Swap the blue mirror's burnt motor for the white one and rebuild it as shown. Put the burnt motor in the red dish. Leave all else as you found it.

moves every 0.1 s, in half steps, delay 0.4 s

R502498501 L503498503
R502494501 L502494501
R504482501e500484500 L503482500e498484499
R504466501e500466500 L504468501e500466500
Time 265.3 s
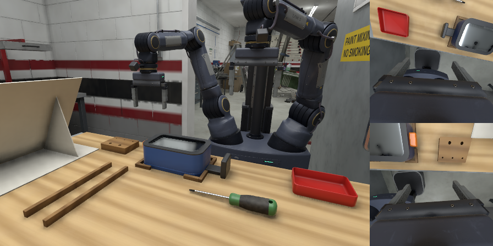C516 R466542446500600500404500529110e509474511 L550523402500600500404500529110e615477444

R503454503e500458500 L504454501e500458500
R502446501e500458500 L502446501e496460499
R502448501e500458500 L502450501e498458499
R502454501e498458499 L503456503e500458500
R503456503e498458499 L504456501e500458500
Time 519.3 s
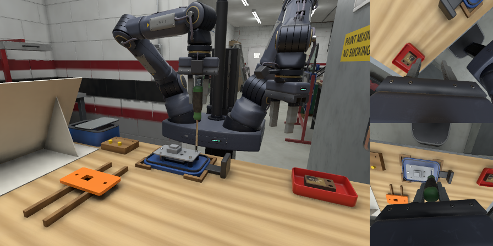C516 R510530404499600499598501480028e449473453 L567544388500600500472500596052e597446450

R500504504500620500500
R502504504500618500500e519480511
R501504502500620500500
R499504503502620499500
R499504503500618500500
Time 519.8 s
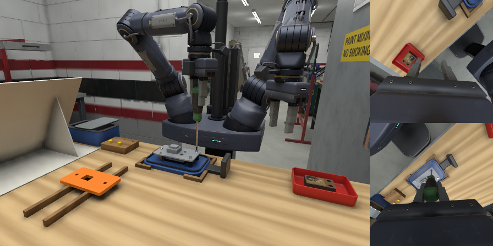C516 R510530404498600499546500411028e452469456 L567544388500600500472500596052e597447450

R500504504500616500500
R500504504500618500500
R500504504500618500500e519486511
R501504502500618500500
R499504503502620499500
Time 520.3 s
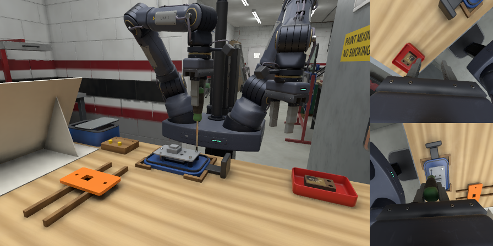C516 R510530404499600501443500418028e458462461 L567544388500600500472500596052e597447450

R499504503500620500500
R500504504500618500500
R500504504500616500500
R499504503500618500500
R501504502500616500500e519490509
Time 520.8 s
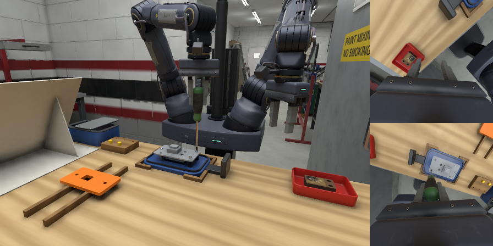C516 R510530404500600501401500512028e463458465 L567544388500600500472500596052e597447450

R499504503500616500500
R499504503500618500500
R499504503500612500500
R500504504500570500500
hold
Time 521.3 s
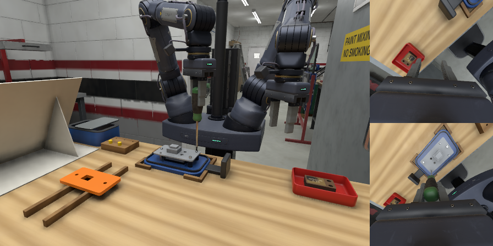C516 R510530404501600500463500593028e469454469 L567544388500600500472500596052e597447450

hold
R499504503
R499502503
R499494503500490500500
R499484503500472500500
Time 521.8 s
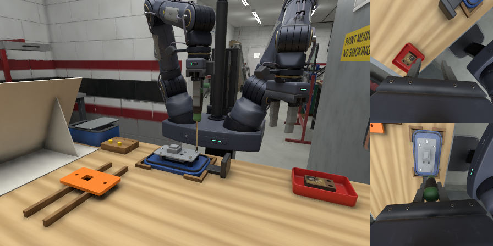C516 R510530404501600499526501597028e474451471 L567544388500600500472500596052e597447450

R499484503500438500500
R500492504500406500500
R499498503502390499500
R499500503502384499500e473516480
R499500503500384500500
R499498503500388500500
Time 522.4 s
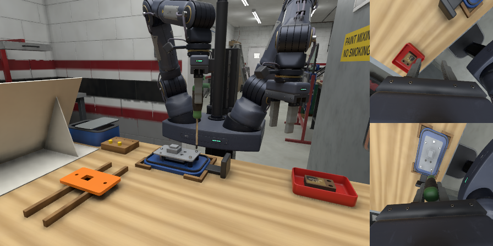C516 R510528404501600500493501600028e473452471 L567544388500600500472500596052e597447450

R500498504500386500500
R501500502500384500500
R499500503500384500500e475518481
R499498503500384500500
R499500503500384500500
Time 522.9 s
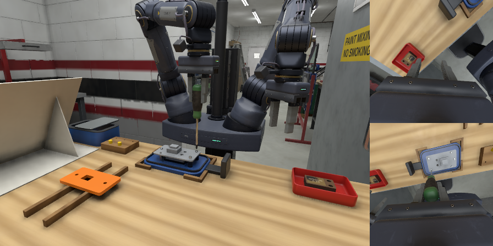C516 R510528404501600501409500542028e466455467 L567544388500600500472500596052e597447450

R499500503500386500500
R499498503500386500500
R499498503500384500500e478524482
R499500503500386500500
R499500503500386500500
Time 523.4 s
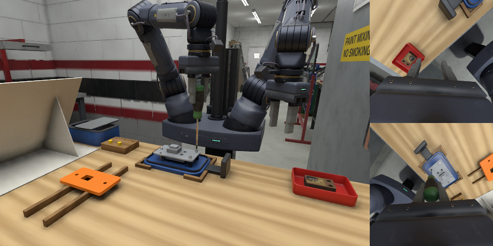C516 R510529404499600501420500440028e461459463 L567544388500600500472500596052e597446450

R499498503500386500500
R501498502500386500500
R499500503500386500500e479528479
R501500502500386500500
R499500503500386500500
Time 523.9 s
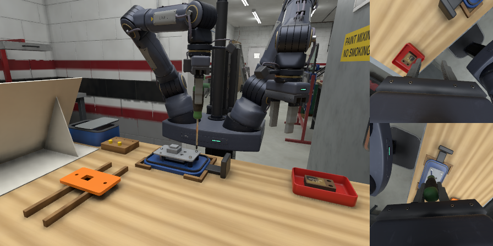C516 R510529404498600500515500401028e455465459 L567544388500600500472500596052e597447450

R501500502500394500500
R499506503500440500500
R499514503500494500500
R500510504499550498500e502496504
R500504504500594500500e511484510
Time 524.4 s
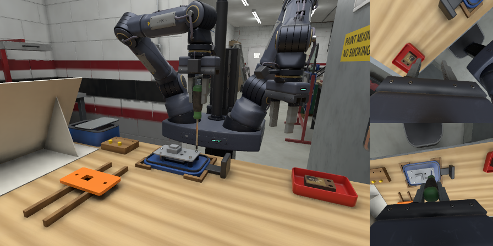C516 R510529404499600499594501465028e450472454 L567544388500600500472500596052e597447450

R500504504500616500500
R499504503500618500500
R499504503500618500500
R499504503502618499500e519482511
R499504503500618500500
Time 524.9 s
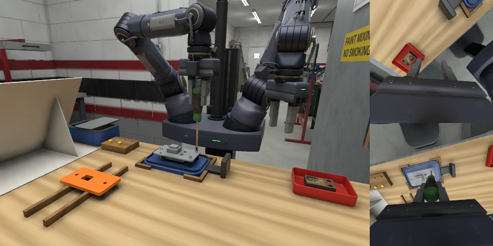C516 R510530404499600499579500439028e450472454 L567544388500600500472500596052e597447450

R502504504500618500500
R502504504500618500500
R500504504500618500500
R499504503502618499500e516486510
R499504503502616499500
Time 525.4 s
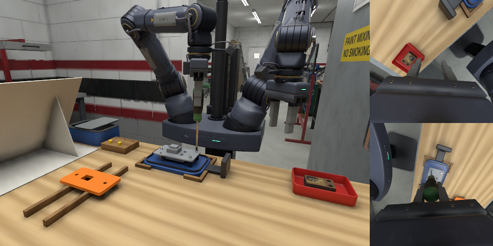C516 R510530404499600500483500401028e456465459 L567544388500600500472500596052e597447450

R502504504500618500500
R502504504500620500500
R500504504500620500500
R499504503499620498500
R499504503500618500500e516488510
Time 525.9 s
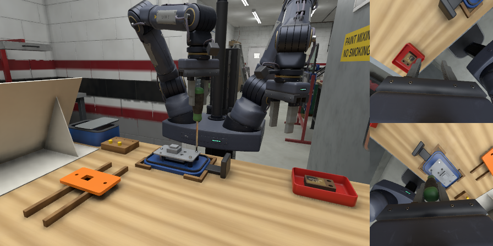C516 R510530404500600502405500468028e461460463 L567544388500600500472500596052e597447450

R501504502502620499500
R501504502500616500500
R500504504500618500500
R500504504500616500500
R499504503500610500500
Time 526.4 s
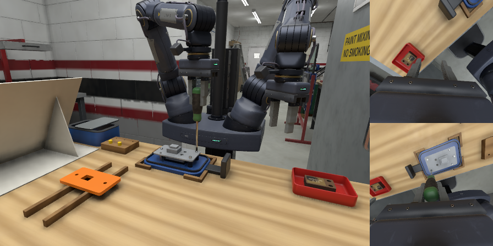C516 R510530404501600501428500570028e467455467 L567544388500600500472500596052e597447450

R499504503500572500500
hold
hold
hold
R499494503500490500500
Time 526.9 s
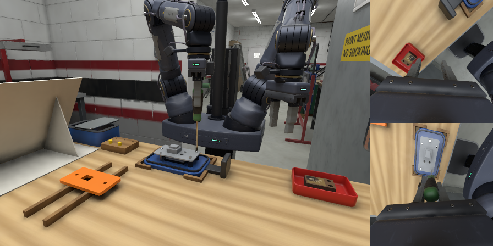C516 R510530404501600499521500598028e474452471 L567544388500600500472500596052e597446450

R499484503500472500500
R499484503500438500500
R500492504500404500500e474512488
R500498504500388500500
R499500503502388499500
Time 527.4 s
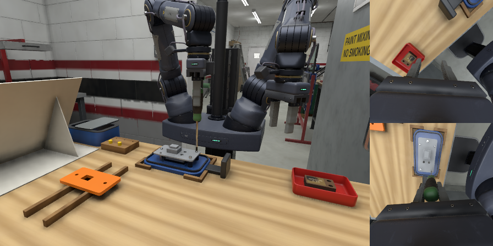C516 R510530404501600499520501598028e474451471 L567544388500600500472500596052e597447450

R499498503502388499500
R499498503500386500500
R499500503500384500500
R499500503500386500500
R499498503500386500500e476518482
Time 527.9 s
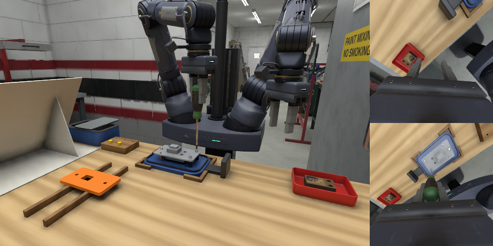C516 R510529404501600501435500576028e469454469 L567544388500600500472500596052e597447450

R499498503500386500500
R499500503500384500500
R499500503500386500500
R501500502500384500500
R499500503500384500500e477522480
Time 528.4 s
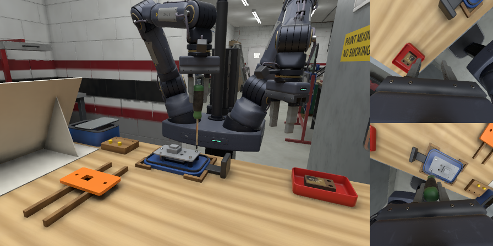C516 R510528404500600502402500478028e463458465 L567544388500600500472500596052e597447450

R499498503500384500500
R499498503500386500500
R499498503500386500500
R501500502500386500500
R501500502500388500500e478530482
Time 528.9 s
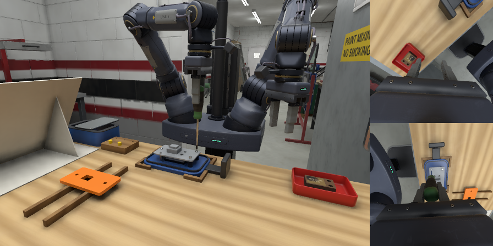C516 R510529404498600501472500404028e458463460 L567544388500600500472500596052e597447450

R499498503500386500500
R499498503500386500500
R501500502500396500500
R499508503500438500500
R499516503500496500500
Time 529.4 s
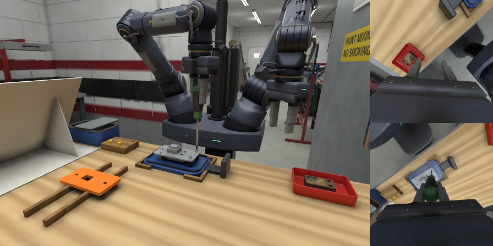C516 R510529404498600499571501430028e452469456 L567544388500600500472500596052e597447450

R500510504500552500500e503496501
R500504504500594500500
R499504503500614500500
R499504503502618499500
R499504503500616500500
